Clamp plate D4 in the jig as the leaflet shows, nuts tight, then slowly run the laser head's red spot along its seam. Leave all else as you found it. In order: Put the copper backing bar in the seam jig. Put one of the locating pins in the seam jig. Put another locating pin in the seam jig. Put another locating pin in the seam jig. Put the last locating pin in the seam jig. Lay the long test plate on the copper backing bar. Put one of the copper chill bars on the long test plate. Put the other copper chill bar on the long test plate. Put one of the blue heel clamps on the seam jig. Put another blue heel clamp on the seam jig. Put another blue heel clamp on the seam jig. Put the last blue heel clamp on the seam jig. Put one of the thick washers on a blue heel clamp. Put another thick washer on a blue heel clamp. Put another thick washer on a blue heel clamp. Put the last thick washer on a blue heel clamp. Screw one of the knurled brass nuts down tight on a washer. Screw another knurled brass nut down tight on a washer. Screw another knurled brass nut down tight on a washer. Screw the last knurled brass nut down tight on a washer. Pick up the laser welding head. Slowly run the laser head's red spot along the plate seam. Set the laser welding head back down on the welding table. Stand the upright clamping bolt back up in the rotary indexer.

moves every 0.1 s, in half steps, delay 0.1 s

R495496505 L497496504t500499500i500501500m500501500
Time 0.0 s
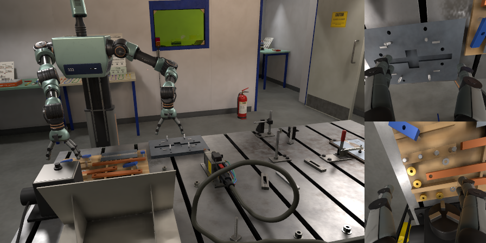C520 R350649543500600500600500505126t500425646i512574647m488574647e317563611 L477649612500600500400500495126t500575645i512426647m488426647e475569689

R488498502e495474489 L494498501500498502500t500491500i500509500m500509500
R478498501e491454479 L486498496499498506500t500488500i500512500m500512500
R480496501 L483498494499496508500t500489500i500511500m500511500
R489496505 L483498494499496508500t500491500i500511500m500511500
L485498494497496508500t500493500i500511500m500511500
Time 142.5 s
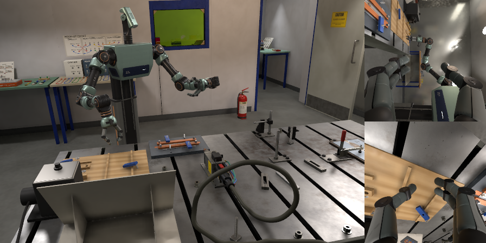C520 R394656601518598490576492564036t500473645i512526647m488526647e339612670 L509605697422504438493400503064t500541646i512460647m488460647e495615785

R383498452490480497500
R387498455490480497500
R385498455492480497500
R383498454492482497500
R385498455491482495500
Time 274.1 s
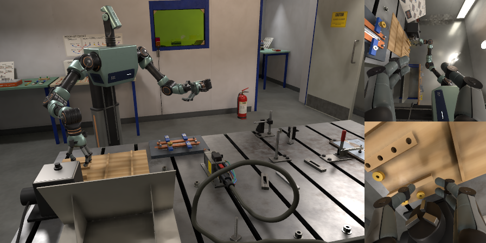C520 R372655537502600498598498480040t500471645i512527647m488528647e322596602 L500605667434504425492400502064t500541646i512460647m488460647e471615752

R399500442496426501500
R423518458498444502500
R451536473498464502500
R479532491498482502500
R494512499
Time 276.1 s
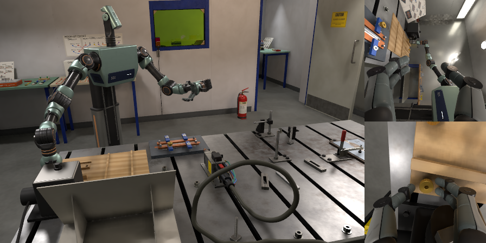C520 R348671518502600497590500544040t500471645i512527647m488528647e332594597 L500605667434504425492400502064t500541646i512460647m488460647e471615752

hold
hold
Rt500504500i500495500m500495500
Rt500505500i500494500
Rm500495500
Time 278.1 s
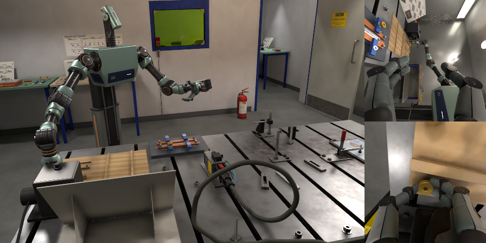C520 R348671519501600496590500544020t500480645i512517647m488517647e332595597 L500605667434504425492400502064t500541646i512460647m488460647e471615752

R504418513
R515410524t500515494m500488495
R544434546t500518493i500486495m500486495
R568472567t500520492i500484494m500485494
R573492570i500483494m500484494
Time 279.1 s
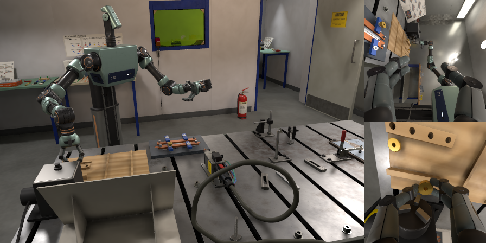C520 R365653535501600496590501544020t500480645i512517647m488517646e316592602 L500605667434504425492400502064t500541646i512460647m488460647e471615752

B500500501
B504504511
B511512528
B517519544
B520521551
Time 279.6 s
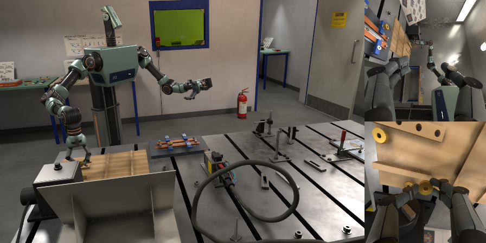C520 R373654535502600497588500547020t500480645i512517647m488517646e324592600 L503604672437504422491400501064t500541646i512460647m488460647e472615756

B519520549
B513515535
B506507517
hold
hold
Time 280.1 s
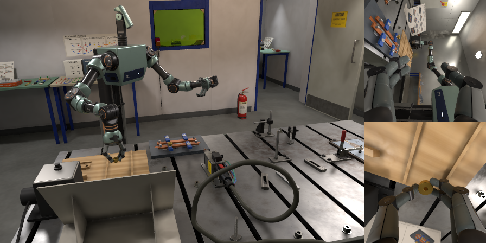C520 R413653541501600496581501559020t500480645i512517647m488517646e353592597 L523605696449503414492400501064t500541646i512460647m488460647e478615773

hold
hold
hold
hold
hold
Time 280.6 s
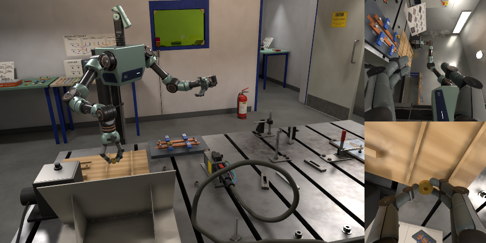C520 R412654540502600497581500559020t500480645i512517647m488517646e352593597 L522605694449504414492400500064t500541646i512460647m488460647e478615772

hold
hold
R537496529500480500500
R577496557500458502500
R597496571500448502500
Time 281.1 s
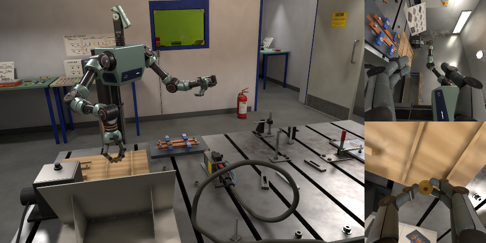C520 R416653544502600497574500567020t500480645i512517647m488517646e354594598 L521605694449504414492400500064t500541646i512460647m488460647e478615772

R603496574500444502500
R601496574500444502500
R601496574500444502500
R601496574500442502500
R605496576500442502500
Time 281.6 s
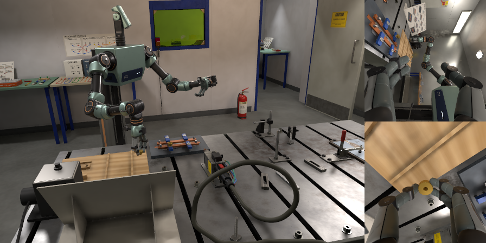C520 R441653561502600498537501593020t500480645i512517647m488517646e375609607 L521605694449504414492400500064t500541646i512460647m488460647e478615772

R605498576500444502500
R601498574500444502500
R603496576500442500500
R601496574500442500500
R599498574500444500500
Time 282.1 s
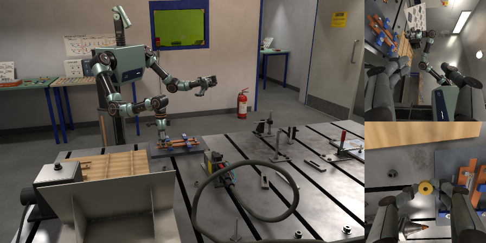C520 R469653581501600499484501599020t500480645i512517647m488517646e403615623 L522605694449504414492400500064t500541646i512460647m488460647e478615773

R601498574502442500500
R603496574500442500500
R599498572500444500500
R581510559500454500500
R557520544500466500500
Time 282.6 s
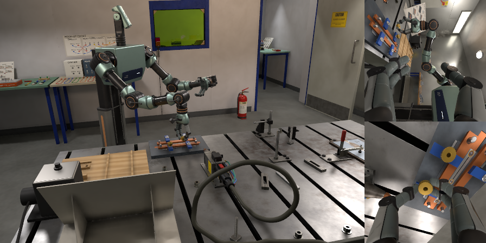C520 R499653602500600500433500574020t500480645i512517647m488517646e426606637 L522605695449504414492400500064t500541646i512460647m488460647e478615773

R529516524500482498500
R507504507500494498500
hold
hold
hold
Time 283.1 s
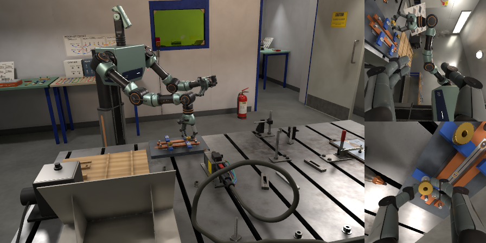C520 R505656607500600500425500566020t500480645i512517647m488517646e432601640 L522605695449504414492400500064t500541646i512460647m488460647e478615773

hold
hold
R496498497
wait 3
R497504504
R496510503
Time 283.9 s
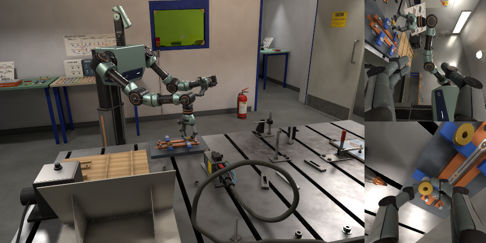C520 R504657606500600500425500566020t500480645i512517647m488517646e432601640 L522605695449504414492400500064t500541646i512460647m488460647e478615773

R496510503
R496508501
R496506501
R496506501
R498504500
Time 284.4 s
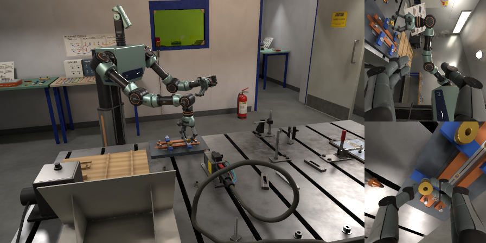C520 R504660607500600500425500566020t500480645i512517647m488517646e431601640 L522605695449504414492400500064t500541646i512460647m488460647e478615773

hold
hold
hold
R498500500500546500500t500522490i500483493m500483493
R498500498500594500500t500523489i500482492m500482492
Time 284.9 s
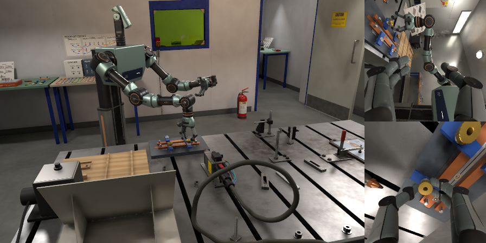C520 R504660607500600500427500569020t500480645i512517647m488517646e431601640 L522605695449504414492400500064t500541646i512460647m488460647e478615773

R498500498500614500500
R498498498498612500500
R496498497498614500500
R496498499500616500500
R496498499500616500500
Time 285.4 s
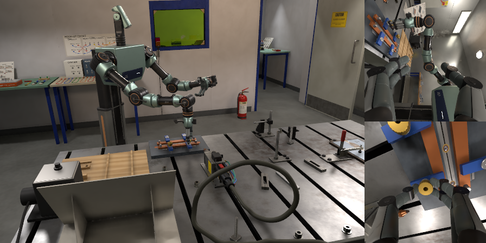C520 R504660606500600500521500598019t500480645i512517646m488517646e431601640 L522605695449504414492400500064t500541646i512460647m488460647e478615773

R496498499500616500500
R496498501498616500500
R496498501498614500500
R496500501500616500500
R496498501500614500500
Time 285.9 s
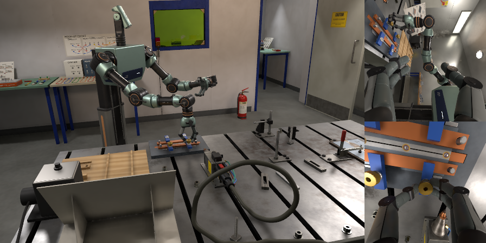C520 R504660607500600500592500540019t500480645i512517646m488517646e431602640 L522605695449504414492400500064t500541646i512460647m488460647e478615773

R496498501500616500500
R496500503500612500500
R497498504500614500500
R497498504500616500500
R497498504500616500500
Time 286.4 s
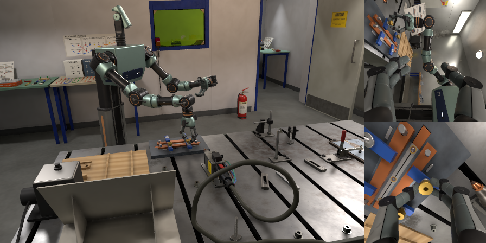C520 R504661607500600500573500432019t500480645i512517646m488517646e431602640 L522605695449504414492400500064t500541646i512460647m488460647e478615773

R497498504500614500500
R500498502500614500500
R500498502500614500500
R500498502500614498500
R500498502500616498500
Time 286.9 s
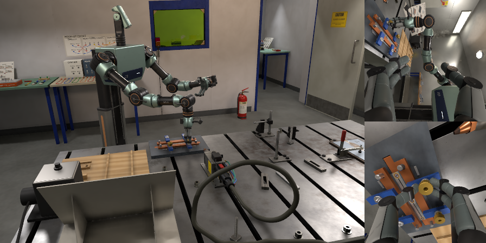C520 R504661607500600499488499401019t500481644i512517646m488517646e431601640 L522605695449504414492400500064t500541646i512460647m488460647e478615773

R500498502500616500500
R500498500500614500500
R500498500500614498500
R500496500500616498500
R500496500500614498500
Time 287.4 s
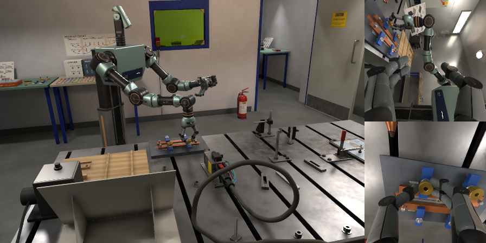C520 R504661607500600500408500461019t500481644i512517646m488518646e432601640 L522605695449504414492400500064t500541646i512460647m488460647e478615773

R500498500500582500500
R500496500500536500500
hold
hold
R500498500500498498500t500515495i500487496m500487496
Rt500503499i500497499m500497499
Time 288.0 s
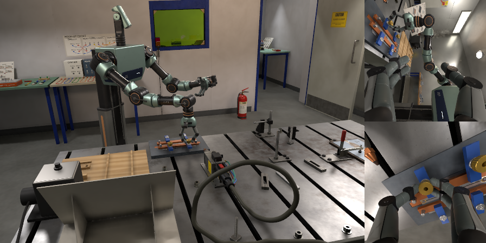C520 R504661607499600500402499519019t500481644i512517646m488517646e432600640 L522605695449504414492400500064t500541646i512460647m488460647e478615773

R500498500500496498500t500499500i500501500m500501500
R500498500500488498500t500498500i500502500m500502500
R500498502500450500500t500497500i500503500m500503500
R498498502500408500500t500496500m500503500
R498498502500388500500t500498500
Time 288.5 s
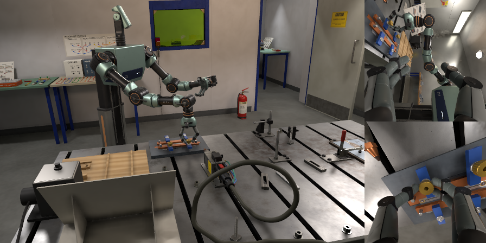C520 R505661607500600500400500502025t500478645i512521647m488521647e432600640 L522605695449504414492400500064t500541646i512460647m488460647e478615773

R496498501500384498500i500500499
R496496503500384498500t500501500i500501500m500501500
R494496501500384500500i500502500
R496498501500386500500i500502500
R496498501500384500500t500499501m500501500
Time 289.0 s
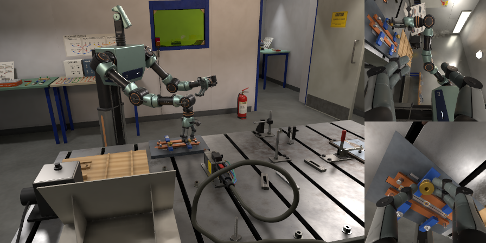C520 R505661607500600500448500415029t500477645i512523647m488523647e432601640 L522605695449504414492400500064t500541646i512460647m488460647e478615773

R494498501500386500500t500498501
R494498499500384500500
R494498499500384500500
R494498499500384498500t500499500
R496498499500386500500
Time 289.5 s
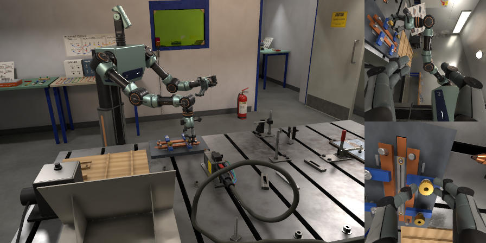C520 R504661607500600500549500413032t500475646i512524647m488524647e431602640 L522605695449504414492400500064t500541646i512460647m488460647e478615773

R496498497500384500500
R498496498500386500500
R496498499500386500500
R496498499500382500500
R496498499500384500500
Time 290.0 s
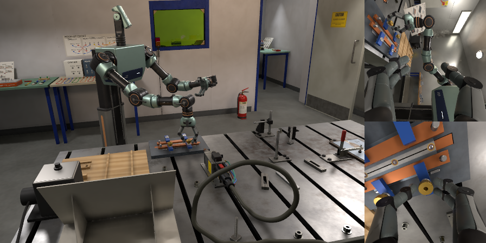C520 R504661607500600500600500500033t500475646i512524647m488524647e431602640 L522605695449504414492400500064t500541646i512460647m488460647e478615773

R498498498500384500500
R498498498500382500500
R498498498500384500500
R498498500500386500500
R500498502500384500500
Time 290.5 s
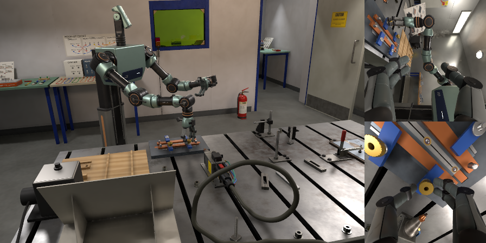C520 R504661606500600500558500582033t500475646i512524647m488524647e431602640 L522605695449504414492400500064t500541646i512460647m488460647e478615773

R500498502500384500500
R500496502500384500500
R500496500500382500500
R498496502500386500500
R498498502500422500500
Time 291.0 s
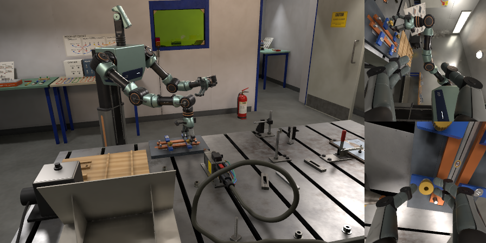C520 R505661606500600500448500585033t500475646i512524647m488524647e432601639 L522605695449504414492400500064t500541646i512460647m488460647e478615773

R498498502500468500500
hold
hold
R496500501t500503500i500497500m500497500
R494500499t500505500i500495500m500495500
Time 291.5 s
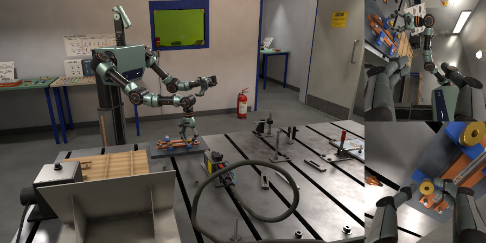C520 R505661606500600500422500562032t500475646i512524647m488524647e432600639 L522605695449504414492400500064t500541646i512460647m488460647e478615773

R494498499500502500500t500505500i500495500m500495500
R496498499500510500500t500505500i500495500m500495500
R496498499500550500500t500505500i500495500m500499500
R496498499500592500500t500501500i500499500m500498500
R496498499500614500500t500510496i500493497m500491497
